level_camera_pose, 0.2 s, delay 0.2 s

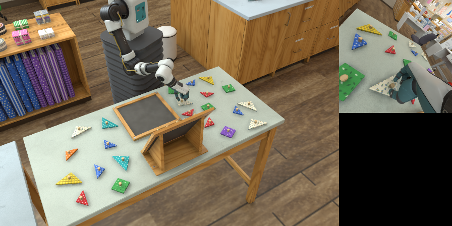R 47 1150 1371, 0 100 0, 100 0 4, 12, tips 15 28 124, 15 66 126, 6 43 74, -10 40 66, -22 39 60. Base. Camera 1182, -2 68 74, 100 2 0
R512787593500600500600500504012t500500500i500500500m500500500r500500500l500500500 B500500500

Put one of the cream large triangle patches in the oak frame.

R512789593500600499600500504003t500504500i501490500l500500499
